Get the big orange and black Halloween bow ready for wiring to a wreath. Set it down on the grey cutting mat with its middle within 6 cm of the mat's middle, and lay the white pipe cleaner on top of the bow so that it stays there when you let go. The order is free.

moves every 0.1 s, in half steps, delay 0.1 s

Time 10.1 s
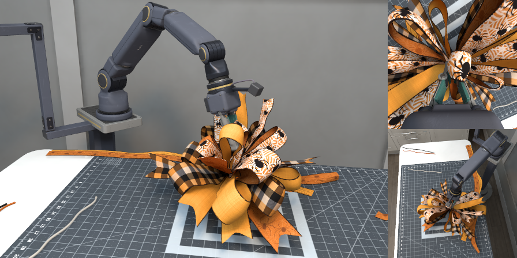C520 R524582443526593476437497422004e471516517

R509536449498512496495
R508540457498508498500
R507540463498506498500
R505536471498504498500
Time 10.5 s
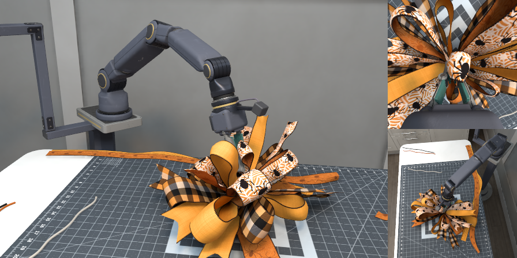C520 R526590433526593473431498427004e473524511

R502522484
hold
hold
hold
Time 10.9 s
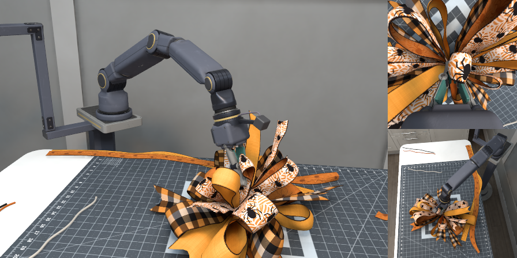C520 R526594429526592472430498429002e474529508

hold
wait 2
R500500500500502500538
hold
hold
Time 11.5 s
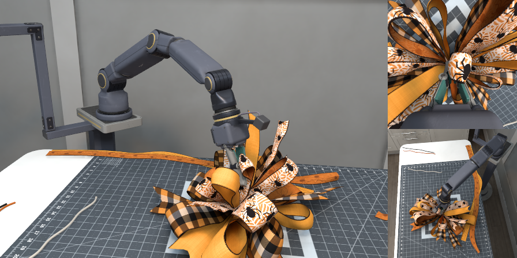C520 R526594429526592472429498429002e474529508

hold
hold
hold
hold
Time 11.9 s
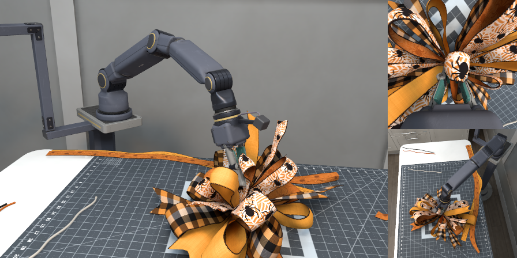C520 R526594429525592472429498429016e474529508

hold
hold
hold
hold
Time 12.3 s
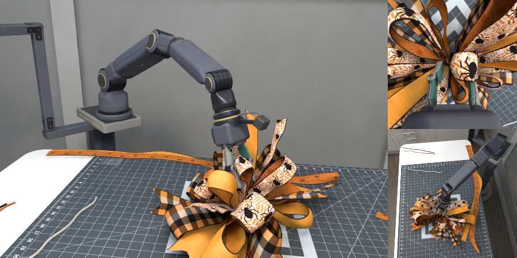C520 R526594429526592472429498429040e474529508

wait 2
R493476507
R485450515
R480430520
R474422523
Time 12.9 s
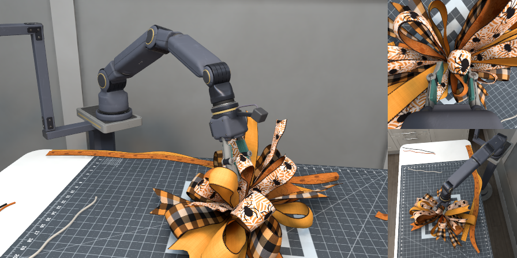C520 R524587431526592471429498429040e472522512

R463426516502504500500e481454528
R450444507504512500500
R437468494506522501500
R428488481508530501497
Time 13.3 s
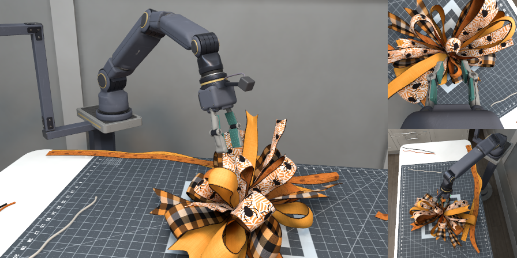C520 R515573434524593471425499434040e467513516

R423500473510532501500
R421506471508534501496
R415512474508534501500
R413514476506534501496
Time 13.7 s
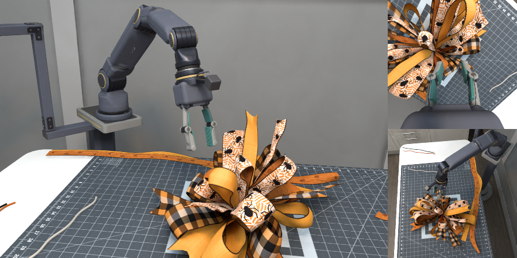C520 R498573428517595472411502454037e463512513

R411518476504534502500
R412524480504534502500
R410528484504534502500
R408532485504534504496
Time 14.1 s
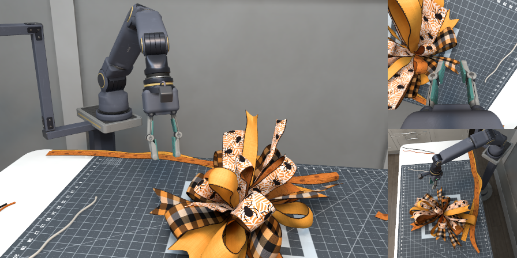C520 R478578423509596473402503479035e459512511

R406534487504534504500
R404538487502534502500
R409540489500532502500e490512483
R409542489500532502497
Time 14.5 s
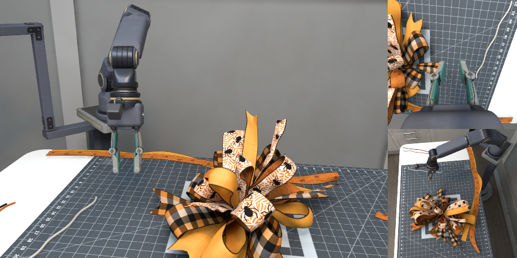C520 R457586420501597474400502505031e456514507

R421544489500530502500
R431546492500524502500
R441548493500516502500
R449548495500510502500
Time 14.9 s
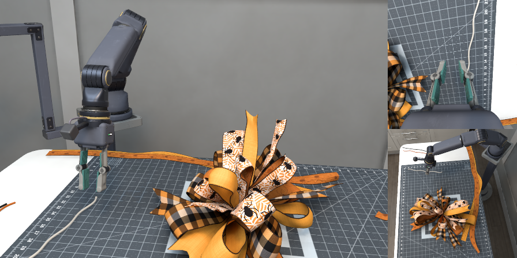C520 R440596418494597475403501525028e453518502

R459544496500506502500
R470538497498506500500
R484522498
hold
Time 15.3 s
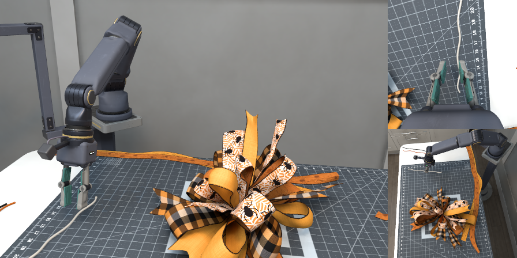C520 R432605417493597475405501530028e451521499

hold
hold
hold
R491518493502500500497
R483536486
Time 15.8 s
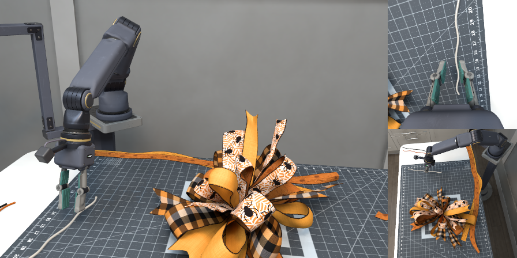C520 R432605417492596475405500530028e450522498

R483540488500500502495
R489532493
R496528496
R498522498
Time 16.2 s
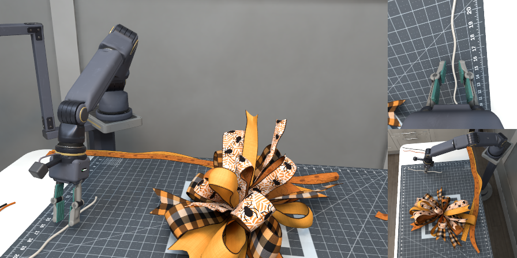C520 R429613415492597476405499530027e449526495

R500514500
hold
hold
R498508500502500500490
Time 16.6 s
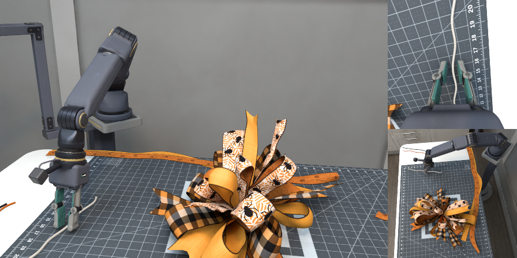C520 R429615414492597475405500530023e449527494

R498508500502500500490
R498506500500500500490
R500506500500500500500
hold
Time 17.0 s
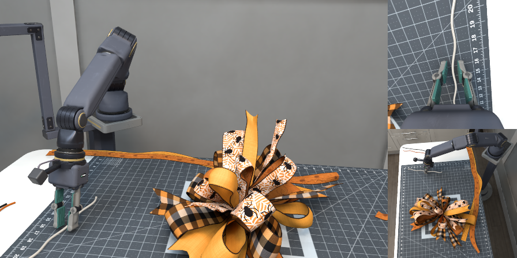C520 R428615415492597476405500530021e448527494

R500508500500500500481
hold
hold
R500506502
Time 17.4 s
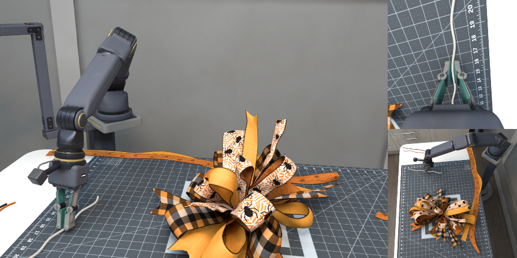C520 R428615414492597476405500530005e448527494

hold
hold
hold
R504478502
R508448503502500498500
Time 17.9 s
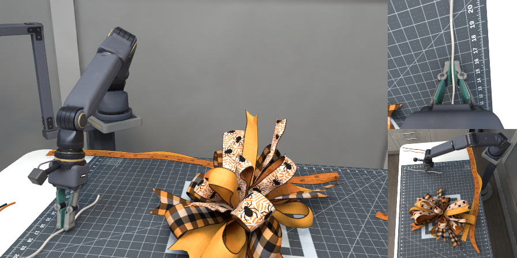C520 R428615415492597476405500530005e448526494

R516420504500502496500
R525406508500502496500
R537402511500500496500e513460535
R547406514499500494500e516464537
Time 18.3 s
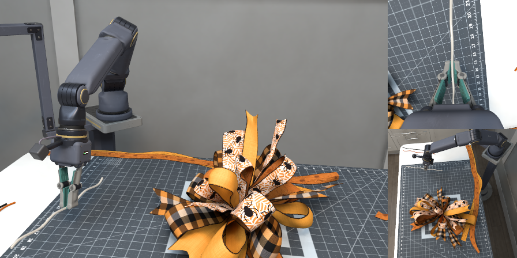C520 R433597416495597475405503531005e450517501

R560414516499502492500
R568420518497502490500
R576430521497502490500
R583440524499504490500
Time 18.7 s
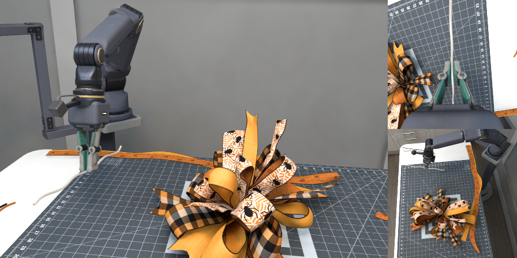C520 R447578420500596474406509532005e453510509

R589448526499504490500
R595456527499502488500
R597468527499502488500
R599478529499502488500
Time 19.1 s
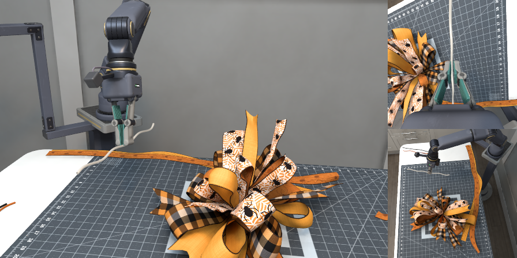C520 R464568425506596473407516534005e456507515

R603488528497502490500
R603496528497502490500
R603504530499502490500
R601508529499502490500e538512519
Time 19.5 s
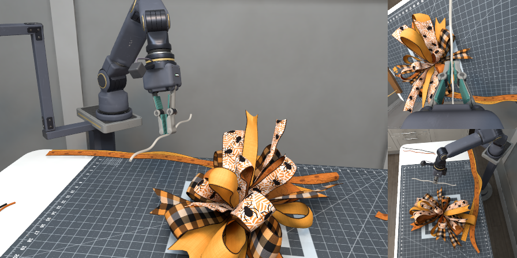C520 R489565432514595471410524535005e464507521

R601510529499500490500
R595510527499500490500
R574510521499502492500
R552506515
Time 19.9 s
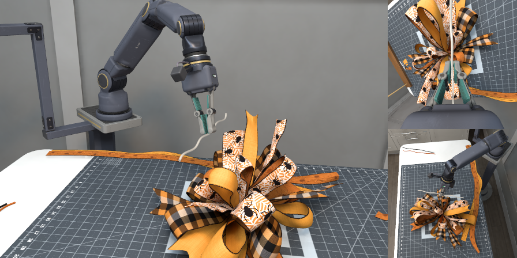C520 R511567438520593470412530536005e471511524

R527502508500500496500
R508500501
hold
hold
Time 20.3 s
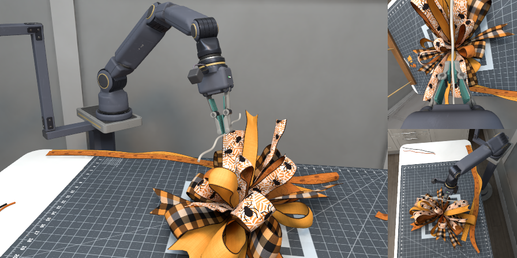C520 R516568439522593470413532536005e472511525

hold
hold
R498520500508498497500
R496540500516494495500
R496548500516494495500
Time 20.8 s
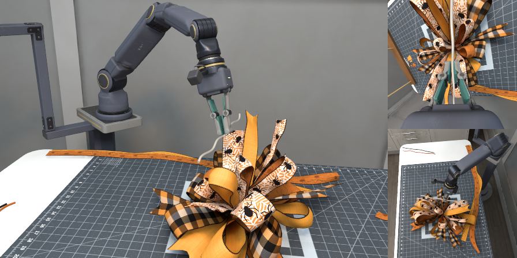C520 R515570439523594474413532537005e472513522

R496548500512496495500
R496544500
R498536500502500500500
R500520500
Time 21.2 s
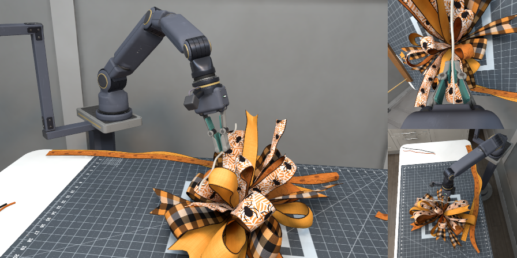C520 R514580440527594481413532537005e472515519

hold
hold
hold
R500500500500500500519
hold
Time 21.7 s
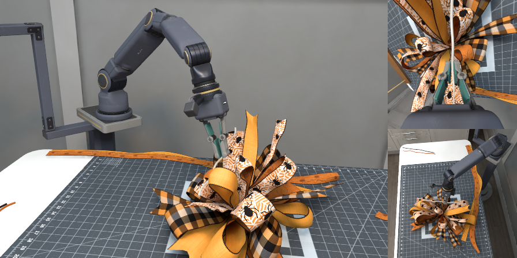C520 R515582440526595481413532537005e472515518

hold
hold
hold
hold
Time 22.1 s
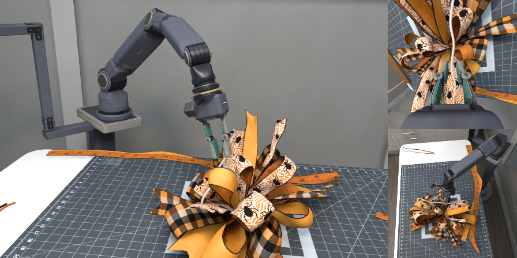C520 R515582440526595481413532537024e472515518

R498496500
R494474503
R489452507
R483440514
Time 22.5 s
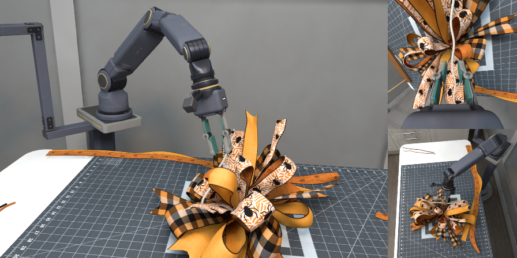C520 R513577440526595481413532537024e470513520

R480436520500500500514
R473434531498500502500
R468432541498500502529
R462434548496500504500e473452557
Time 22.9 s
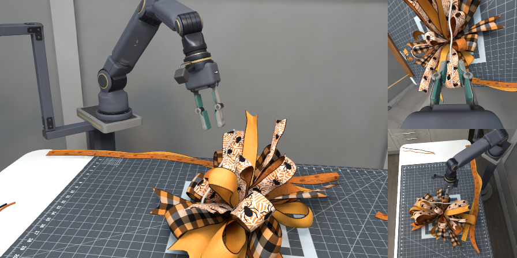C520 R508564446526595480412532536024e467507525

R459438552496500504536e470454561
R466450545498502504500
R475466532498502502500
R488484517
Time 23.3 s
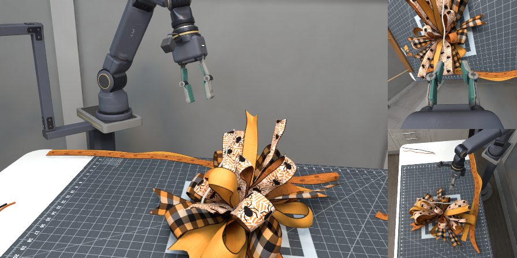C520 R500551456524594477412531536049e458496539

hold
hold
hold
hold
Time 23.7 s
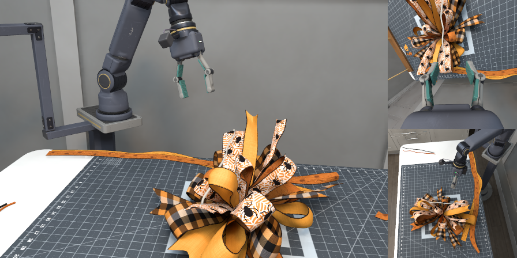C520 R500550457523594477412531536060e458495539

hold
hold
hold
hold
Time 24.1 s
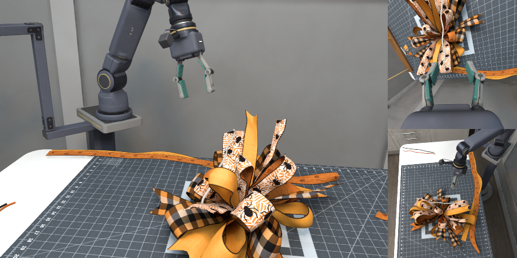C520 R500550457523594477412531536060e458495539

hold
hold
hold
hold
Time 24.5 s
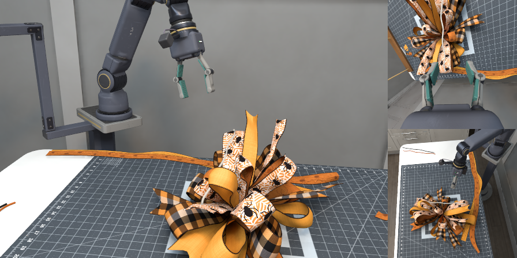C520 R500550457523594477412531536060e458495539

done
